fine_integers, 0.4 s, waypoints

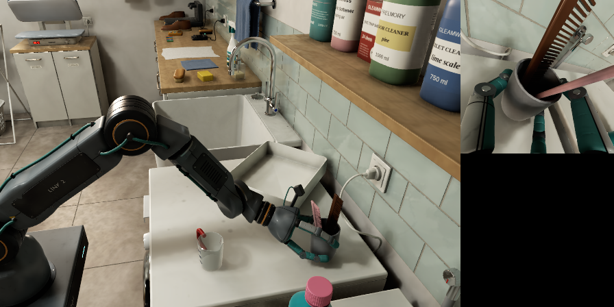R 808 -112 63, 82 -48 -31, -50 -87 0, 61, tips 0 -53 153, 23 19 152, -26 21 153. Camera 451 -663 675, 18 84 -51, 98 -20 0
80831,-11236,6282,22442,-6014,16272,6114,0,-5263,15271,2276,1856,15173,-2629,2110,15284

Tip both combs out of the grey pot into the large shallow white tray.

80827,-11240,11710,22436,-6015,16287,4635,0,-3623,15279,1921,807,15011,-2342,836,15119
